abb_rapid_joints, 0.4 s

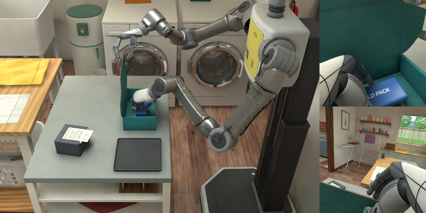R joints 44 34 -30 117 30 -75 67, 700 -83 293, 22 49 -84, 97 -1 25, 24, tips 15 30 134, 25 70 135, 6 70 135, -11 70 131. L joints 26 12 -38 108 12 -76 59, 618 -13 67, -1 -43 -90, -100 2 0, 32, tips 13 -18 134, 16 -84 135, 7 -48 68, -11 -47 60. Torso joints 826. Base. Camera 564 1401 1084, -2 -81 -59, -100 2 0
T_ROB_R: MoveAbsJ [43.8,33.5,-29.9,117.0,30.3,-74.8,66.8], vmax, fine, tool0;
T_ROB_R: g_MoveTo 23.5;
T_ROB_R: Set_thumb [15.3,30.3,133.7];
T_ROB_R: Set_index [24.7,70.0,135.4];
T_ROB_R: Set_middle [6.5,70.2,135.1];
T_ROB_R: Set_ring [-11.1,70.1,131.3];
T_ROB_L: MoveAbsJ [25.9,12.0,-37.6,107.7,12.0,-76.2,59.3], vmax, fine, tool0;
T_ROB_L: g_MoveTo 31.8;
T_ROB_L: Set_thumb [13.3,-18.1,133.9];
T_ROB_L: Set_index [15.7,-83.8,135.2];
T_ROB_L: Set_middle [6.9,-48.5,67.7];
T_ROB_L: Set_ring [-10.6,-47.1,60.2];
Set_torso [825.7];
Set_base [0.0,0.0,0.0];

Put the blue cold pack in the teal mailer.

T_ROB_R: MoveAbsJ [43.4,32.3,-30.3,116.8,28.8,-73.6,67.1], vmax, fine, tool0;
T_ROB_R: g_MoveTo 12.1;
T_ROB_R: Set_thumb [15.5,34.9,133.8];
T_ROB_R: Set_index [24.7,61.9,135.5];
T_ROB_R: Set_middle [6.5,61.9,135.2];
T_ROB_R: Set_ring [-11.1,61.9,131.4];
T_ROB_L: MoveAbsJ [24.5,11.6,-38.2,105.5,10.7,-73.2,59.0], vmax, fine, tool0;
T_ROB_L: g_MoveTo 16.6;
T_ROB_L: Set_thumb [13.3,-47.1,126.9];
T_ROB_L: Set_index [19.4,-52.9,127.4];
T_ROB_L: Set_middle [6.9,-47.8,68.1];
T_ROB_L: Set_ring [-10.6,-46.5,60.3];
Set_base [-0.1,-0.1,0.0];
